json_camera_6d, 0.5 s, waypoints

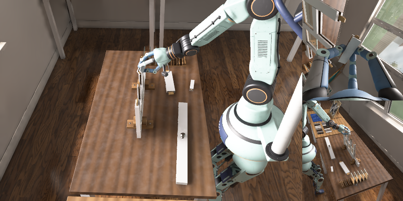R -44 -166 1219, -84 29 47, -52 -69 -51, 14, tips 0 -27 148, 7 5 148, -7 5 147. Base. Camera 1097, 0 -69 -72
{"arm": {"position": [-0.044, -0.166, 1.219], "rotation": [-0.178, 0.666, -0.724, -0.519, -0.689, -0.506], "gripper": 0.014, "thumb": [0.000, -0.027, 0.148], "index": [0.007, 0.005, 0.148], "middle": [-0.007, 0.005, 0.147]}, "base": [0.000, 0.000, 0.000]}

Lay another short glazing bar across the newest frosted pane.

{"arm": {"position": [0.011, -0.167, 1.333], "rotation": [-0.194, 0.402, -0.895, -0.248, -0.903, -0.352], "gripper": 0.000, "thumb": [0.000, -0.010, 0.141], "index": [0.005, -0.007, 0.144], "middle": [-0.004, -0.007, 0.142]}, "base": [0.000, 0.000, 0.000]}
